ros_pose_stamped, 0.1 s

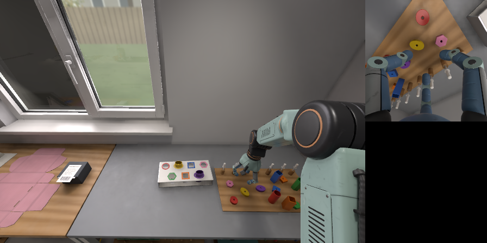R 487 -91 153, -1 1 -100, 95 31 -1, 56, tips 0 -36 146, 32 18 146, -31 18 147. Base. Camera 57 213 799, 81 3 -58, 4 -100 0
pose: {position: {x: 0.4873, y: -0.0914, z: 0.1531}, orientation: {x: -0.589, y: -0.808, z: -0.001, w: 0.007}}
gripper: {position: 0.0564}
thumb: {thumb_x: 0.0000, thumb_y: -0.0360, thumb_z: 0.1464}
index: {index_x: 0.0316, index_y: 0.0180, index_z: 0.1461}
middle: {middle_x: -0.0313, middle_y: 0.0181, middle_z: 0.1466}
base: {forward: 0.0000, left: 0.0000, turn_left: 0.000}

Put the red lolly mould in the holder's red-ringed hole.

pose: {position: {x: 0.4702, y: -0.1432, z: 0.1471}, orientation: {x: -0.575, y: -0.818, z: 0.002, w: 0.004}}
gripper: {position: 0.0569}
thumb: {thumb_x: 0.0000, thumb_y: -0.0362, thumb_z: 0.1464}
index: {index_x: 0.0318, index_y: 0.0182, index_z: 0.1462}
middle: {middle_x: -0.0315, middle_y: 0.0184, middle_z: 0.1466}
base: {forward: -0.0002, left: 0.0001, turn_left: 0.000}
